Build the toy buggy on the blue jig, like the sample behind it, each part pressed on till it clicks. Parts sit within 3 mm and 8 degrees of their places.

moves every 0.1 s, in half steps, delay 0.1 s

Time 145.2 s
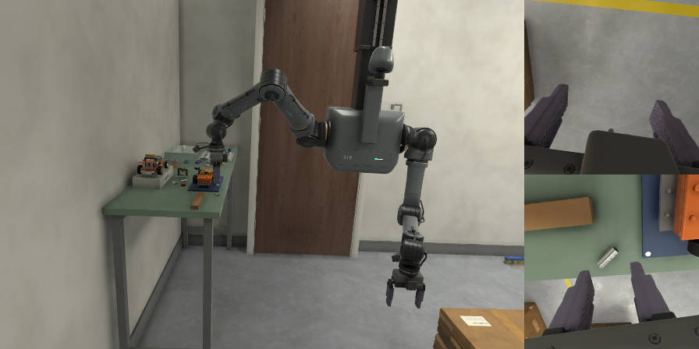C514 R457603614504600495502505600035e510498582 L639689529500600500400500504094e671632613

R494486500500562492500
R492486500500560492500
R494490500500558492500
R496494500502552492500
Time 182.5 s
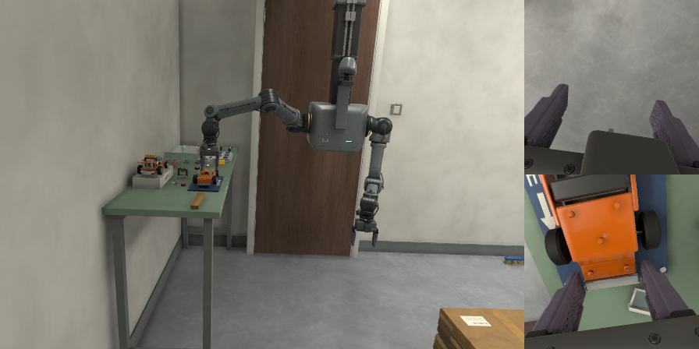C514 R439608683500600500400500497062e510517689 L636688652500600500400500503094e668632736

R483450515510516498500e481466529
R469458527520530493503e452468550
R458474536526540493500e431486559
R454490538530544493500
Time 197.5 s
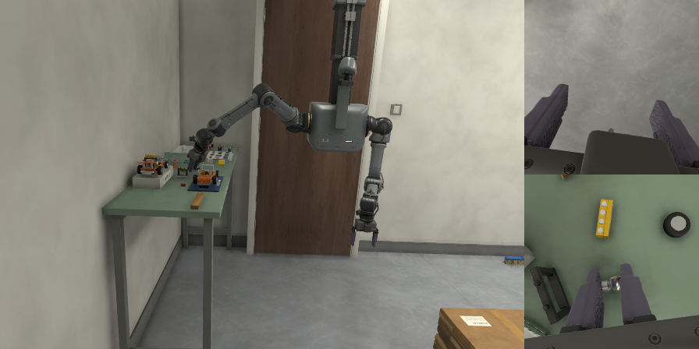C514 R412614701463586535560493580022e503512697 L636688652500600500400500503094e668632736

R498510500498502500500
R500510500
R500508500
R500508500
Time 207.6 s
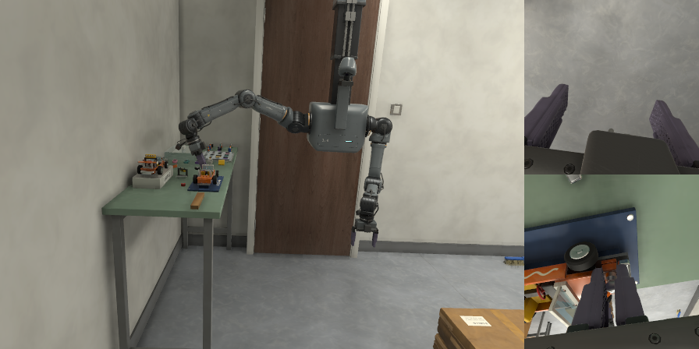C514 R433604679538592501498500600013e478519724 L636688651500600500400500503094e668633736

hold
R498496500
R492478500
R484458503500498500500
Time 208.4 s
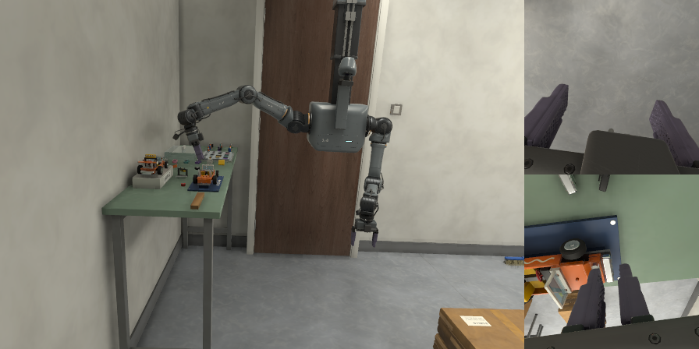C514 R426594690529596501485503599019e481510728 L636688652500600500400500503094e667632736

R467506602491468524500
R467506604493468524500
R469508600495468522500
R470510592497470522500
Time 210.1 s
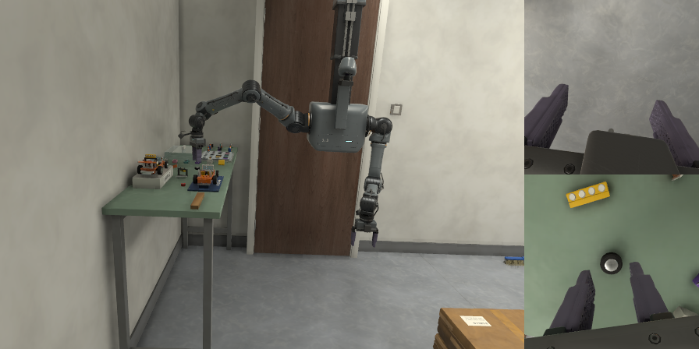C514 R415609726500600500447500585040e486510718 L636688651500600500400500503094e668632736

R500536500
R500530500
R500524500
R500516498
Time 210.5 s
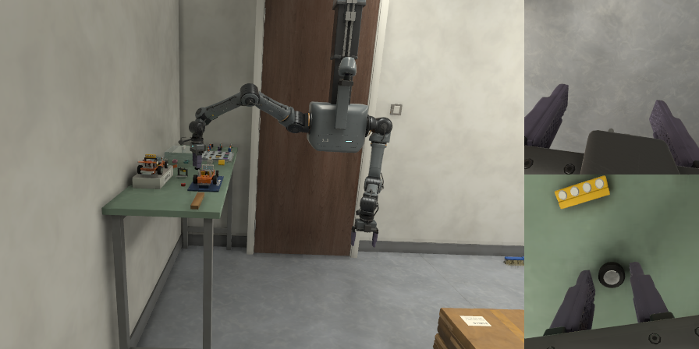C514 R415616726500600500447500585040e484514717 L636688651500600500400500503094e668632736

R500508500
hold
hold
R500500500500500500460
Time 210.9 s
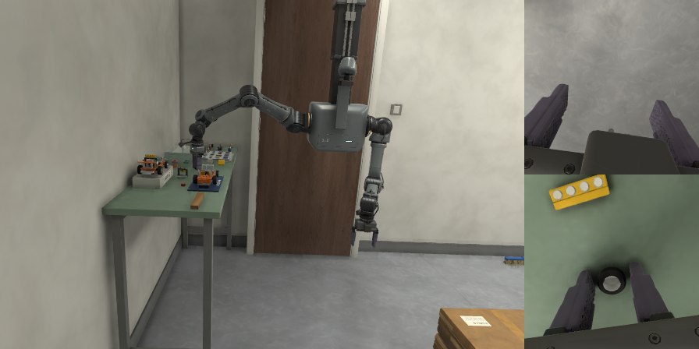C514 R415618726500600500447500585040e484515717 L636688652500600500400500503094e668632736

hold
hold
hold
hold
hold
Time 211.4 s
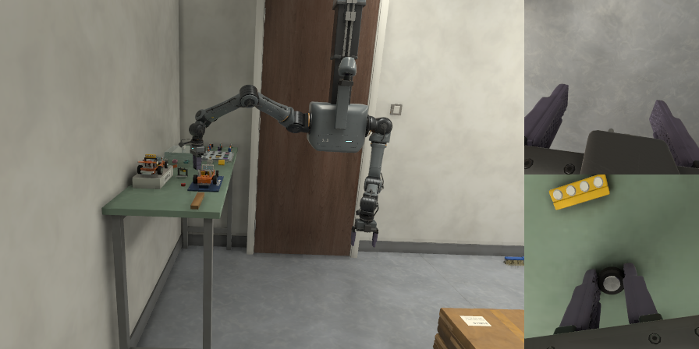C514 R415618726500600500447500585028e484515717 L636688651500600500400500503094e668632736

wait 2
R500480500
R500458498
R504440492500496500500
R509428482500490500500
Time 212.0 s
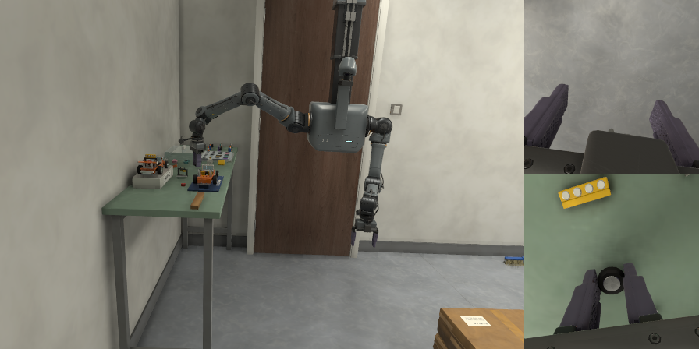C514 R415610725500600500446500584028e486510717 L636688652500600500400500503094e668632736

R520426457500478500500
R531434432500464500500
R540450412500454500500
R543466402500448498500
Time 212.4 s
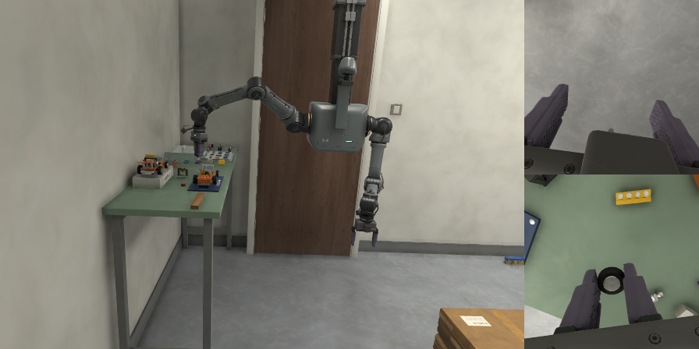C514 R421595711499600500427499568028e496503710 L636689652500600500400500503094e668632736

R545476400500446498500
R543478402500446500500
R545480402500446500500
R545484402500448500500
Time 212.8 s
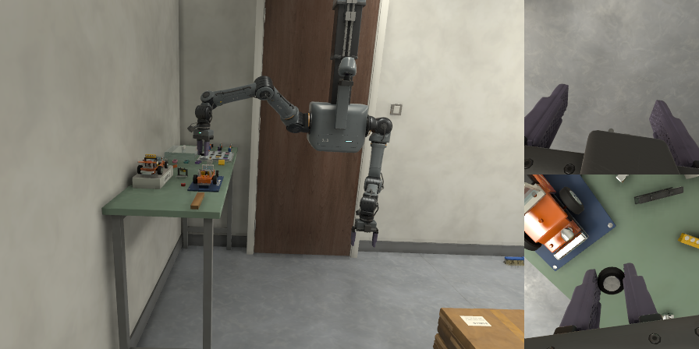C514 R431590689499600500405499532028e505503701 L636688652500600500400500503094e668632736

R540500408500452500500
R534518422500458498500
R525538447500470498500
R513550471500484500500
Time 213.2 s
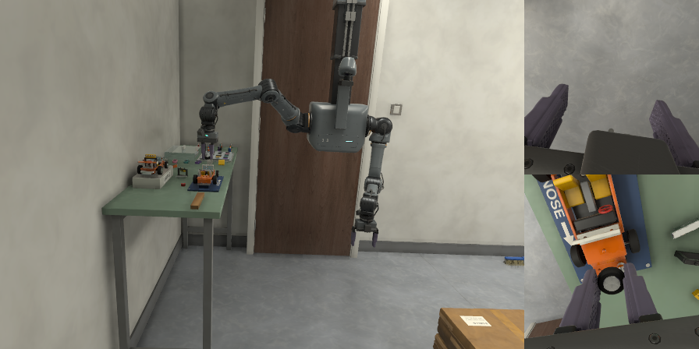C514 R438594672500600501400500501028e509508695 L636688651500600500400500503094e668632736

R503548488
R502536498
R500520502498500500500
hold
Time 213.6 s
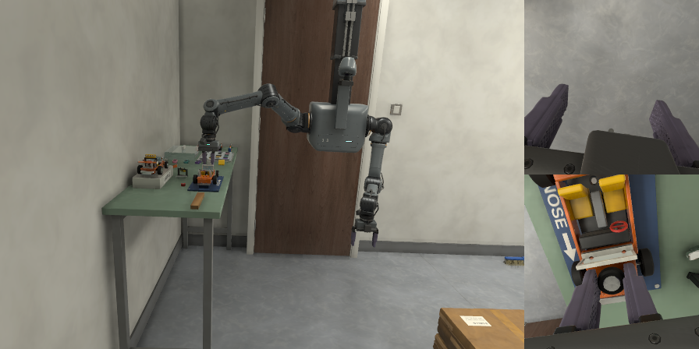C514 R439602670500600500400500498028e509513692 L636688652500600500400500503094e668632736

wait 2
R500502500
R500506500502500500500
R500508500
R500508500
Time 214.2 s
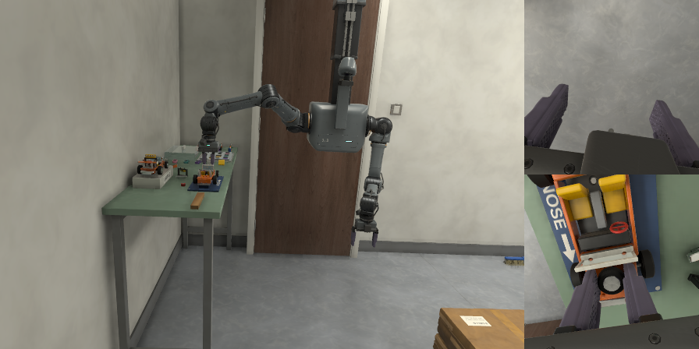C514 R439603670500600501400500498028e509513692 L636688652500600500400500503094e668632736

R500508500
R500510500
hold
hold
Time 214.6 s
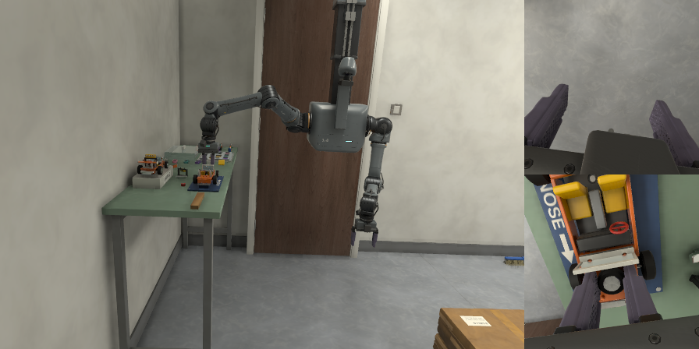C514 R439604670500600501400500498028e509514691 L636689652500600500400500503094e668632736

hold
R500512500
R500518502
R502524504
R502530504500500498500
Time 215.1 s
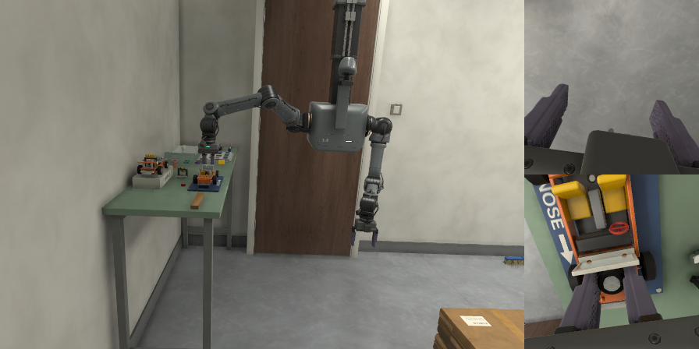C514 R439604670500600501400500498028e509514691 L636688651500600500400500503094e668632736

R502532506
R502534506
hold
hold
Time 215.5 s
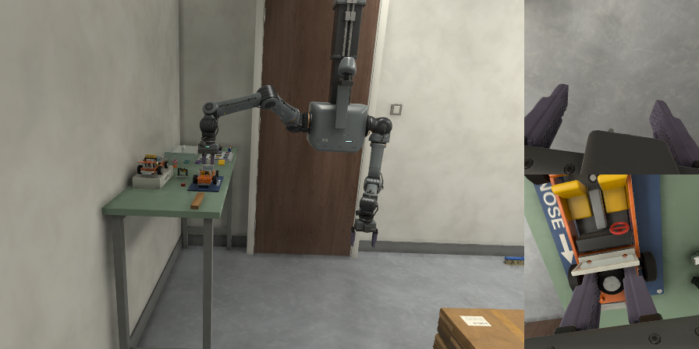C514 R439605671501600501400501497028e509514691 L636689651500600500400500503094e668632736

hold
R500522504
R500514502500502502500
R500506500500500502500
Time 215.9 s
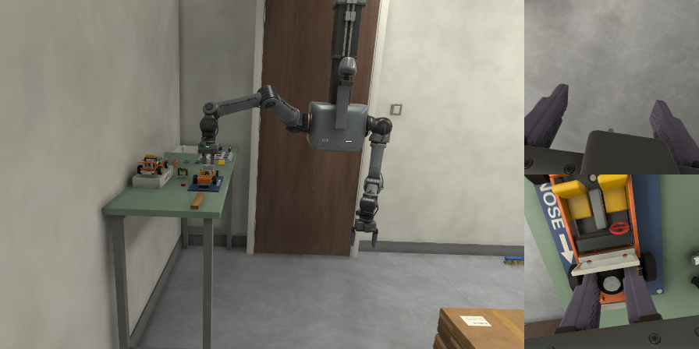C514 R439605671500600501400500498028e509514691 L636689651500600500400500503094e668633736

R498502498500500502510
R498500498500500502506
hold
hold
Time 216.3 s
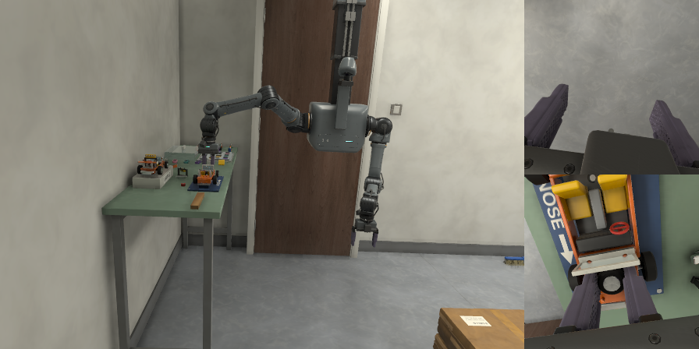C514 R439605670500600501400500497036e509514691 L636688652500600500400500503094e668633736

R500496500500500500500
R500482500e500482510
R500464500
R500448500
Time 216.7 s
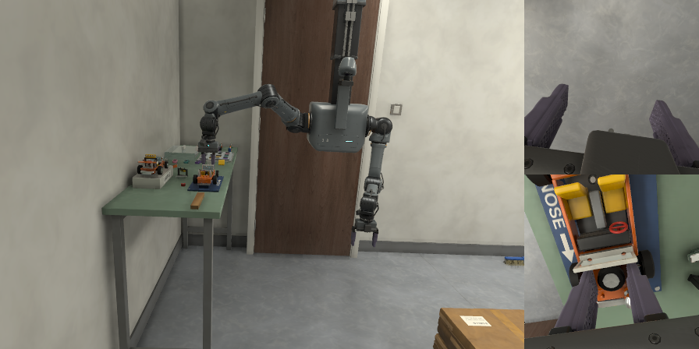C514 R439600670500600501400500498034e509511693 L636688652500600500400500503094e668632736

R500440500
R500440500
R500446500
R500468500
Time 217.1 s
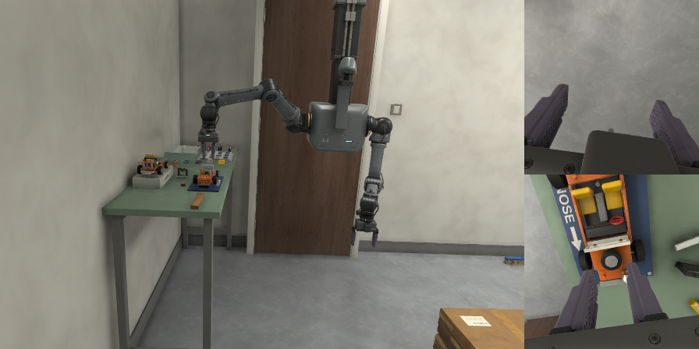C514 R439587670500600501400500497034e510505697 L636688651500600500400500503094e668632736

R500490500
hold
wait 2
B499500500
B490499500
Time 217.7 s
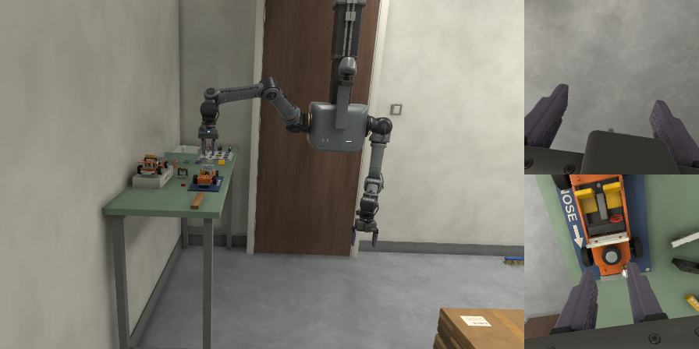C514 R439586670500600501400500497034e510504698 L636688651500600500400500503094e668632737

B476499500
B464498500
B461498500
B469498500
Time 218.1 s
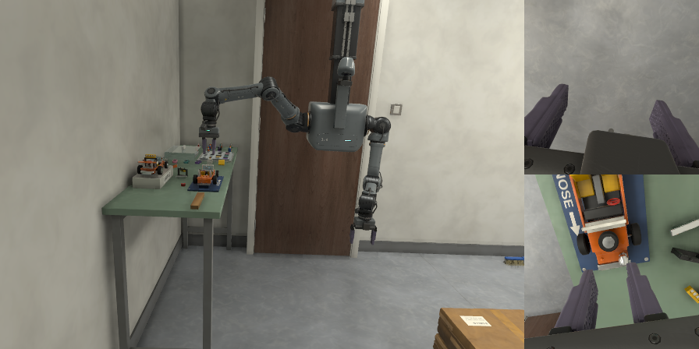C514 R439586682500600501400500497034e509504711 L636688663500600500400500503094e667632750

B485499500
hold
hold
hold
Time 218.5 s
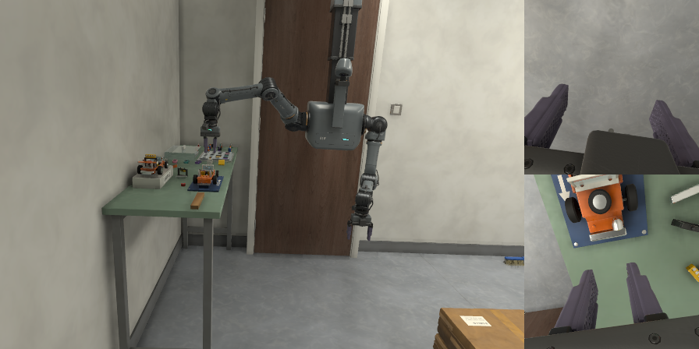C514 R438586688500600500400500497034e509504715 L636688669500600500400500503094e667632754

hold
hold
hold
hold
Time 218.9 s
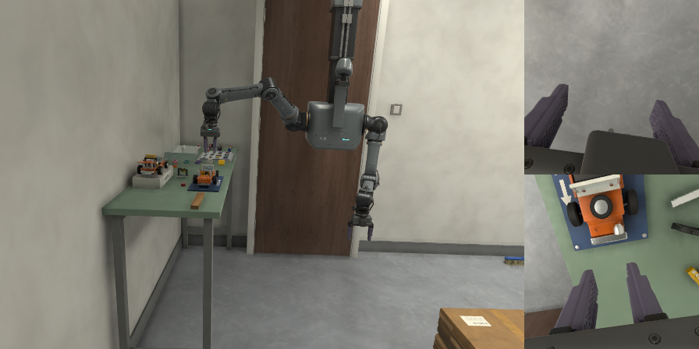C514 R438586688500600501400500498034e509504715 L636689669500600500400500503094e667632754

R483494517498488504500
R464490540498474508497
R445494559498460510500
R431500571499450512500e478510509
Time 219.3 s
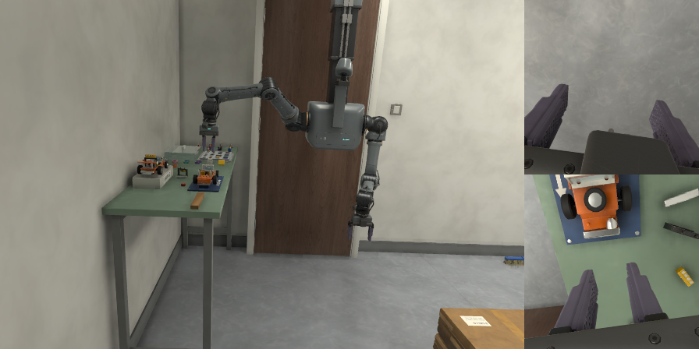C514 R433585693496600499401496484034e508505715 L636688669500600500400500503094e667632754

R424506582499444516500e473510513
R420512588501442518500e469520512
R418514588505440520500e461530512
R418514588505440520500
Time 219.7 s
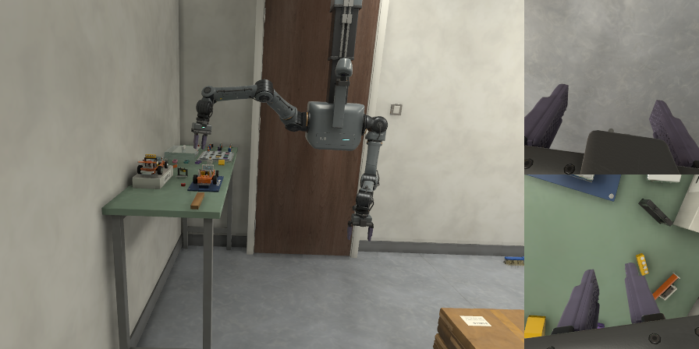C514 R416587712485599495418485444031e500510718 L636688669500600500400500503094e667633754

R418514586507442520500
R418516588509442522500
R418516586511442523500
R418516586513442523500
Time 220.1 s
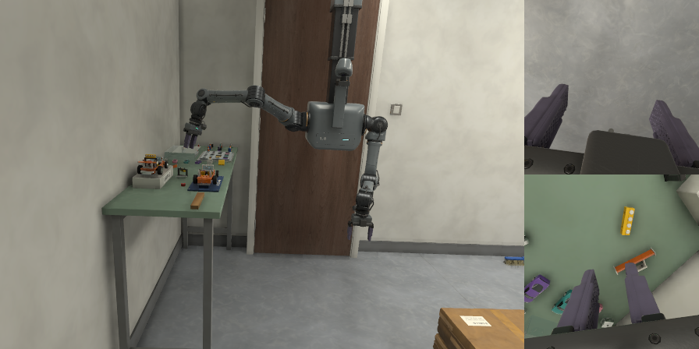C514 R398590732473596492454479414031e488518726 L636688669500600500400500503094e667633754

R418514586513442523500
R418516588515444523500
R422520584517448523500
R426524578517450521500
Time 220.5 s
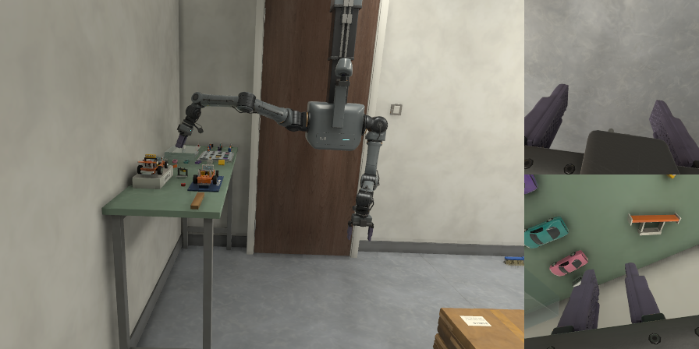C514 R380593752461591488499486401031e476527740 L636688669500600500400500503094e667633754

R435528565515458519500
R444530553513468517500
R459534528509480512500
R474534507
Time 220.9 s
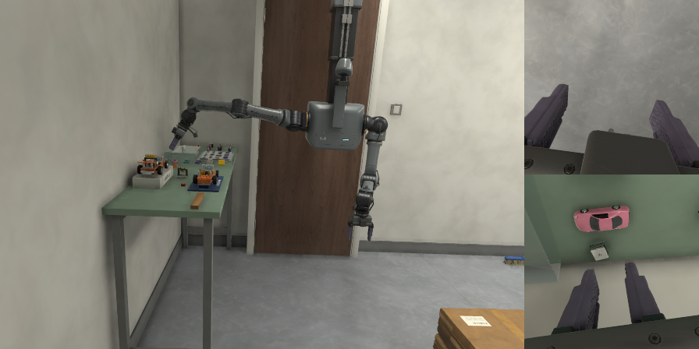C514 R367600765453587485528499404031e469536755 L636688669500600500400500503094e667633754

R488520499500498502500
R496506498
hold
hold
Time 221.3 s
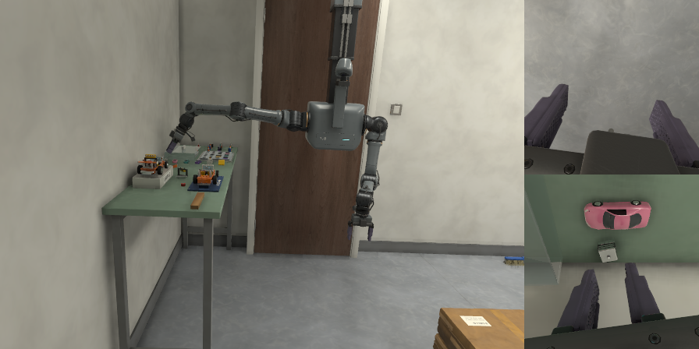C514 R364604765452587485531500405031e468537757 L636688669500600500400500503094e667633754

R494514498
R486530499
R484536499500502500500
R484534497
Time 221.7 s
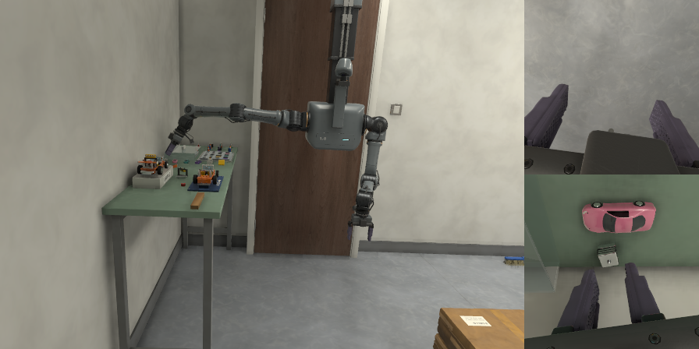C514 R362609765452587485530500405031e467541761 L636688669500600500400500503094e667633754

R484530495
R486526497
R490520496
R492514496
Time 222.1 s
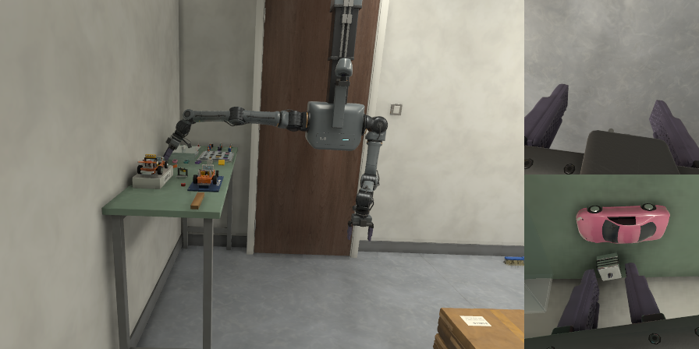C514 R359615764452587485530500405031e465546768 L636688669500600500400500503094e667633754

hold
R498502500
hold
R500500502500500500469
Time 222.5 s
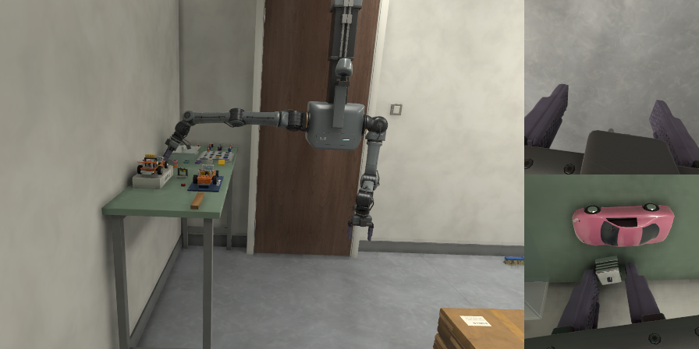C514 R358616764452587485530500405031e465548770 L636688669500600500400500503094e667633754

hold
hold
hold
hold
hold
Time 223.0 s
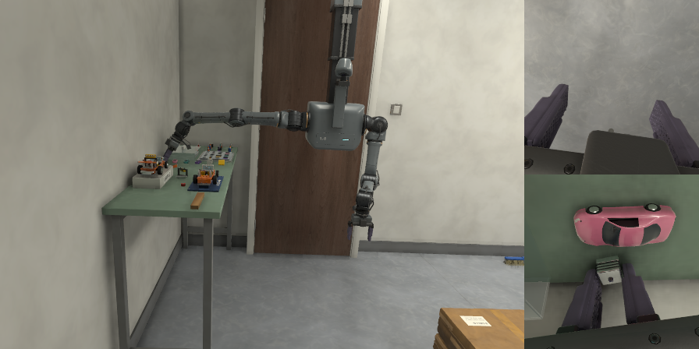C514 R358616764452587485530500405021e465548770 L636688669500600500400500503094e667633754

hold
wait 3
R500480500
R502458496
R509442482500502500500
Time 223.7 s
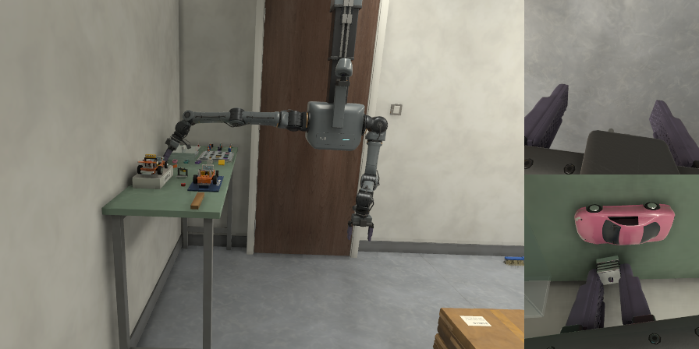C514 R358613764452587485530500405021e465546770 L636688669500600500400500503094e667633754

R520432465
R537438436500504500500
R552452417500506498500e544454370
R562468407502506498500e556462373
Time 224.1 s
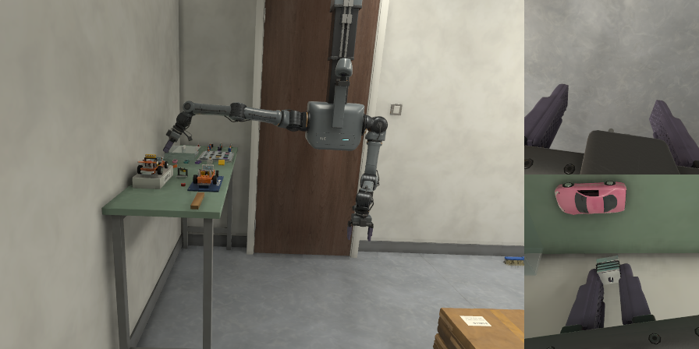C514 R364599754451586486527500404021e471535746 L635689669500600500400500503094e667632754

R565478403502506498500
R565484403500506498500
R563488403500506500500
R561492403500506500500
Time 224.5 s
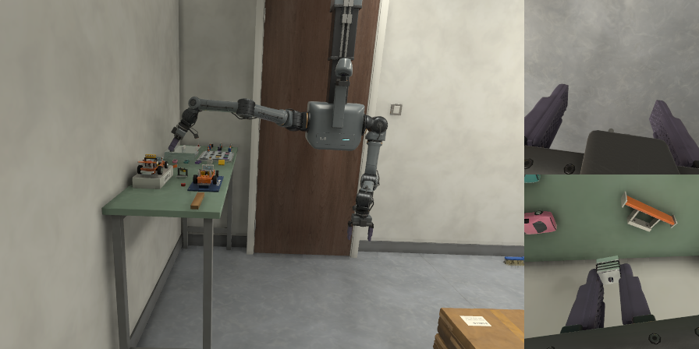C514 R378594733451587488523500403021e485531722 L636688669500600500400500503094e667633754

R563492401502506498500e569492431
R563490403502506498500e571490439
R561490403500506500500e569494445
R561492403500506500500
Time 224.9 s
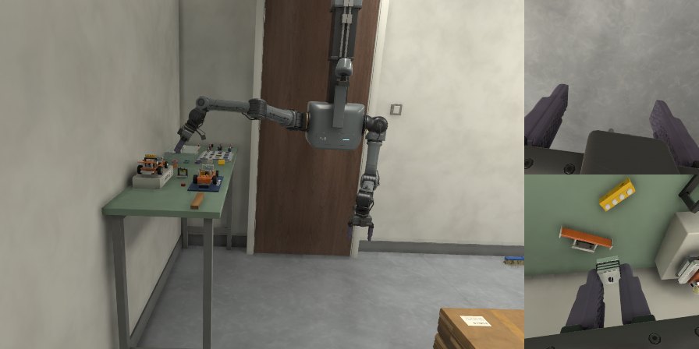C514 R392592710451587491518500402021e501529708 L636688669500600500400500503094e667632754

R561492403500506500500
R563490403500506500500
R561490403500506498500
R561490403500506498500
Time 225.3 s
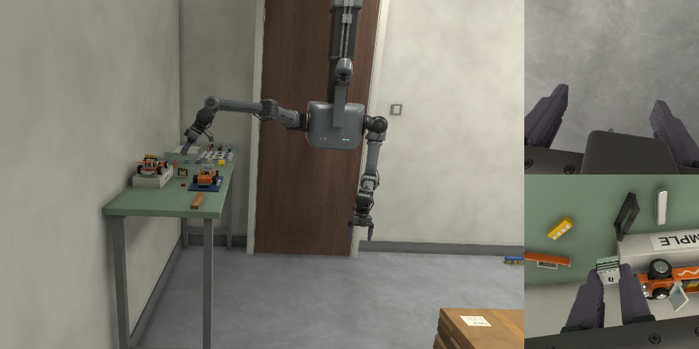C514 R406590688451587493513500401021e515529699 L636688669500600500400500503094e667632754

R561490403500506500500e549494482
R563492403500506500500e543492486
R563494403500506500500e536494490
R561498403500506500500e526498493
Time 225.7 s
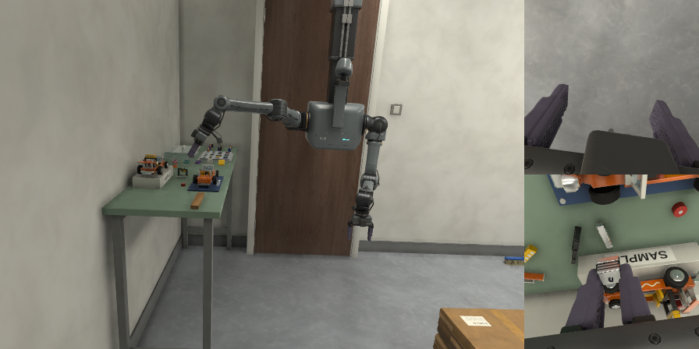C514 R419588667451587496508500400021e524528696 L636688669500600500400500503094e667632754

R559502403500506500500e514498497
R558512409498504500500
R550520420498504500500
R539532438500504500500
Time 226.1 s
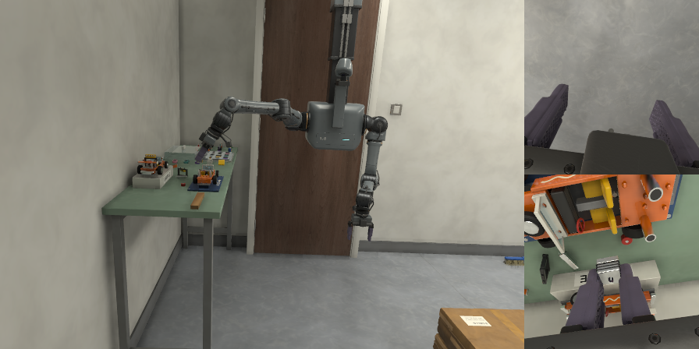C514 R432589646450587498504500400021e525529695 L636688669500600500400500503094e667633754

R526542459
R513544479
R504536496
R500522500
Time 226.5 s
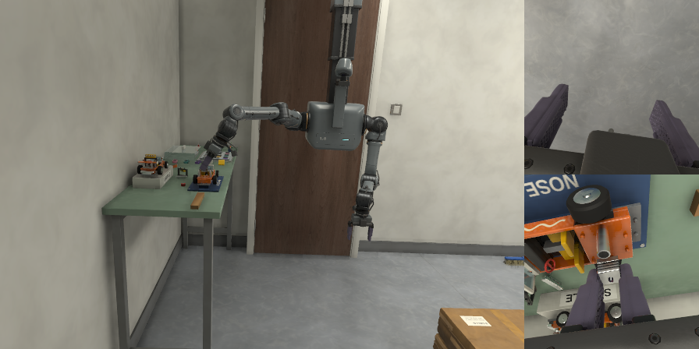C514 R437598638450587499503500400021e524535694 L636688669500600500400500503094e667633754

hold
hold
hold
R500502502
R500506502
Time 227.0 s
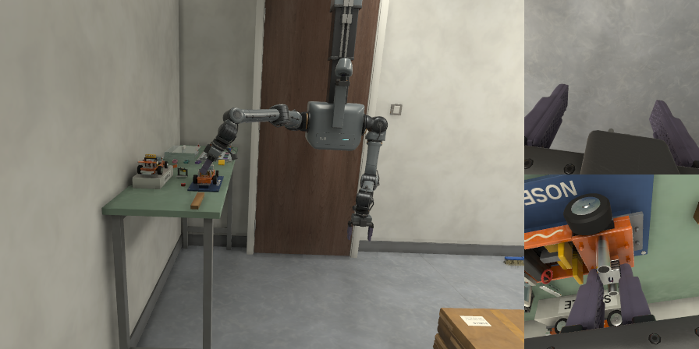C514 R437600638450587499503500400021e524535694 L636688669500600500400500503094e667633754

R500508502
R500510500
R500510500
R500512500
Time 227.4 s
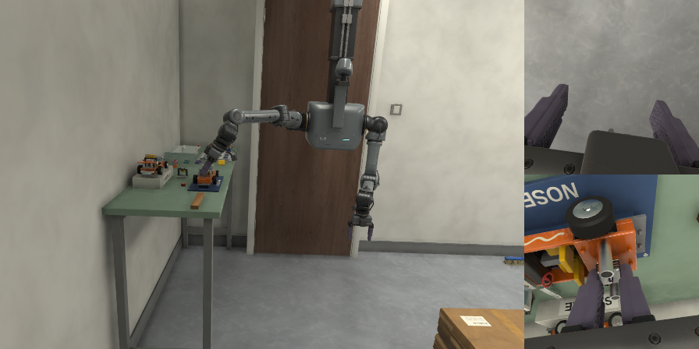C514 R437601638450587499503500400021e525536694 L636688669500600500400500503094e667633754

hold
R500514500500500500500
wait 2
R502504500 L502500502
R502496500
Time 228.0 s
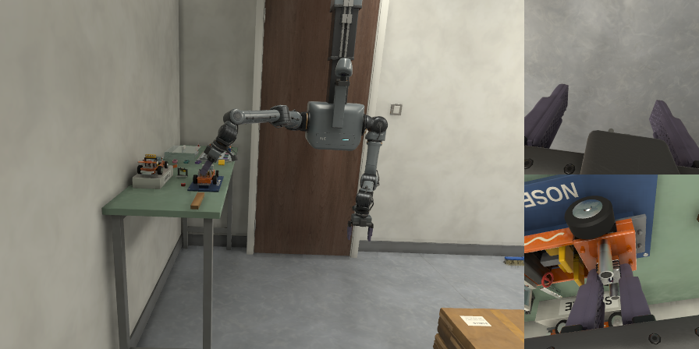C514 R437601638450586499503500400021e525536694 L635689669500600500400500503094e667633754

hold
R500498500
R500504500
R500508500
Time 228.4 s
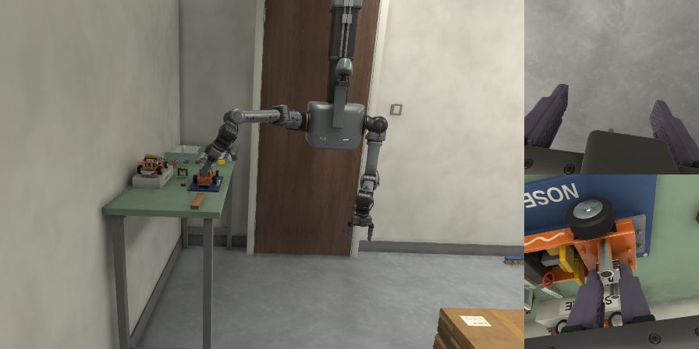C514 R437601638450586499503500400021e525536694 L636688669500600500400500503094e667633754

R502508500
R500508500
R500508500
hold
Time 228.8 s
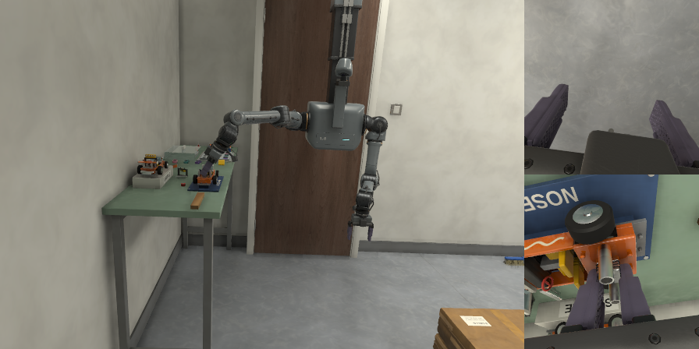C514 R437602638450586499503500400021e525536694 L636689669500600500400500503094e667633754

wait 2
R498512502
R498522504
R498528504502502498500
R498534506
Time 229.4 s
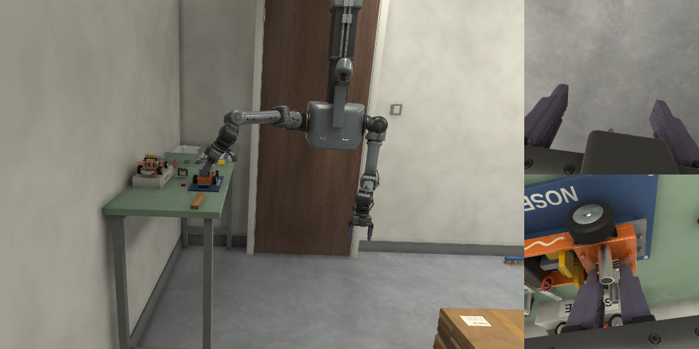C514 R437602638450587500502501400021e525537694 L635688669500600500400500503094e667632754

R496534506
R496536506
hold
R496536506502500498500
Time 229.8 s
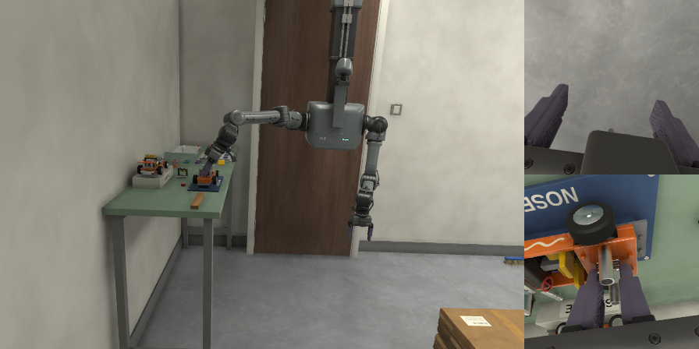C514 R437602638450586499502501400021e525537694 L635689669500600500400500503094e667632754

hold
hold
R498526504500500498500
R498516502
R500508502500500500500
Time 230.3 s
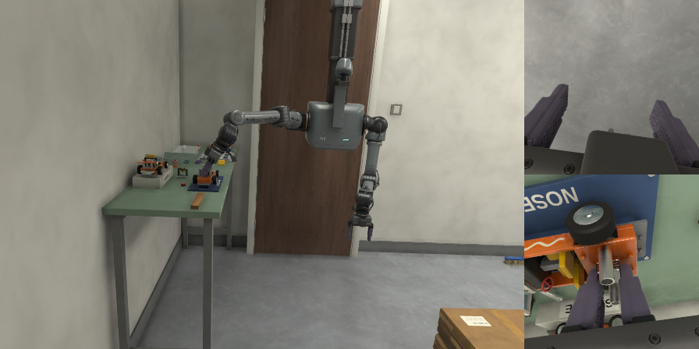C514 R437602638450587499502501400021e525537694 L635689669500600500400500503094e667633754

R500502500498500500510
R500500500500500500506
hold
hold
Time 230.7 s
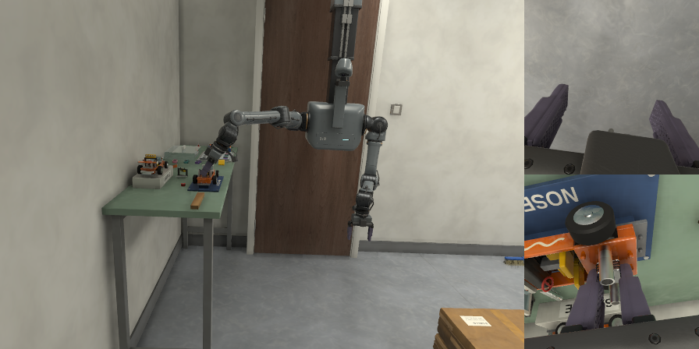C514 R437602638450586499503501400029e525537694 L636688669500600500400500503094e667633754

R502498500
R508484500
R518466499
R522452501
